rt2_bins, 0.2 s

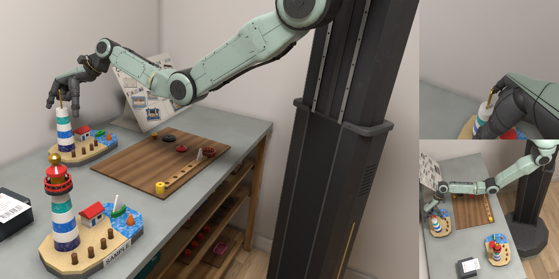R 488 -661 186, 36 19 -91, 50 -87 2, 75, tips 19 -8 149, 19 121 150, 8 52 86, -14 50 75. Base. Camera 692 549 634, -51 -74 -43, -84 54 6

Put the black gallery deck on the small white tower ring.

0 128 128 128 128 128 128 73 128 127 128 128 128 128 127 128 128 128 127 130 128 128 128
